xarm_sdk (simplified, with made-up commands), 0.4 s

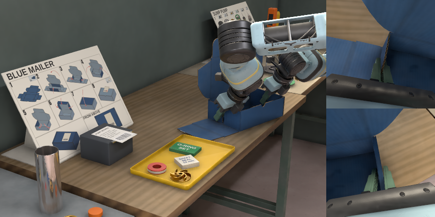R 433 -104 823, 50 -24 -84, -29 -95 9, 16. L 524 108 805, 57 -19 -80, -31 -95 0, 2. Base. Camera -187 1602 1436, 50 -79 -34, -85 -53 0
right.set_servo_cartesian([433.4, -104.0, 822.5, 173.6, -32.8, -13.7])
right.set_gripper_position(121)
left.set_servo_cartesian([523.6, 108.2, 805.0, 179.7, -36.6, -17.8])
left.set_gripper_position(19)
base.move(0.0, 0.0, 0.0)

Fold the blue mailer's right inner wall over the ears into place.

right.set_servo_cartesian([433.2, -105.4, 823.2, 180.3, -32.9, -17.5])
right.set_gripper_position(35)
left.set_servo_cartesian([524.0, 108.3, 805.0, 179.4, -36.7, -17.7])
left.set_gripper_position(0)
